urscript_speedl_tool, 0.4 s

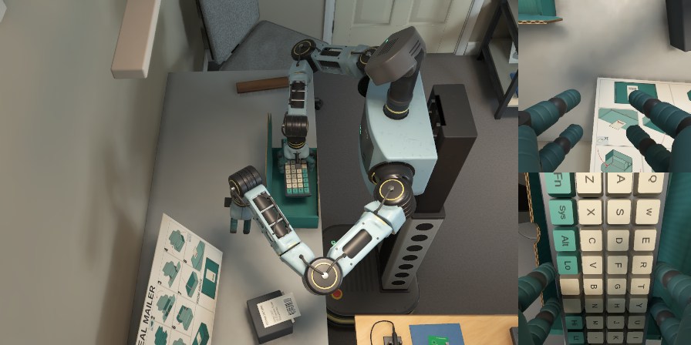R 57 1489 1009, 0 100 1, -100 1 -3, 81, tips 19 -48 131, 19 49 131, -19 49 131, -19 -49 132. L -120 1339 714, -14 99 1, -3 1 -100, 41, tips 18 29 131, 19 -29 131, -19 -29 131, -19 29 131. Base. Camera 2409, -4 83 55, 100 5 0

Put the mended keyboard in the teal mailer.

speedl(in_tool([0.043, 0.010, 0.152, 0.00, -0.01, 0.07]), a=5) # right
rq_move(103) # right
set_thumb([0.000, 0.000, 0.000]) # right
set_index([0.000, 0.000, 0.000]) # right
set_middle([0.000, 0.000, 0.000]) # right
set_ring([0.000, 0.000, 0.000]) # right
speedl(in_tool([0.000, 0.003, 0.000, 0.00, 0.00, 0.00]), a=5) # left
rq_move(160) # left
set_thumb([0.000, 0.000, 0.000]) # left
set_index([0.000, 0.000, 0.000]) # left
set_middle([0.000, 0.000, 0.000]) # left
set_ring([0.000, 0.000, 0.000]) # left
set_base([0.000, 0.000, 0.000])
